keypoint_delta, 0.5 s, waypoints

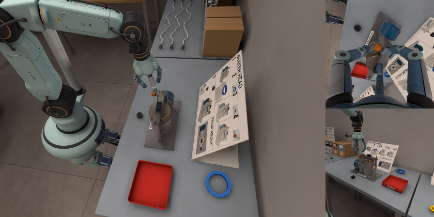R -91 512 490, 10 100 -2, 98 -10 -17, 54, tips 0 -35 146, 30 18 147, -30 18 146. Camera 731, -8 81 58, 100 9 0

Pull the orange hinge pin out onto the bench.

R500518498511499498489501502t500506500i494496500m505497500
